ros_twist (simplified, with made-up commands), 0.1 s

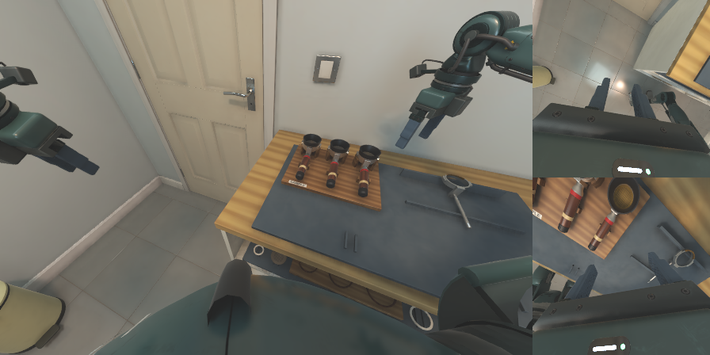R 451 -446 210, 0 1 -100, 34 -94 -1, 90. L 428 318 226, 29 -9 -95, -30 -95 0, 39. Base. Camera 110 -12 456, 71 -10 -70, -14 -99 0

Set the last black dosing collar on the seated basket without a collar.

finished: true
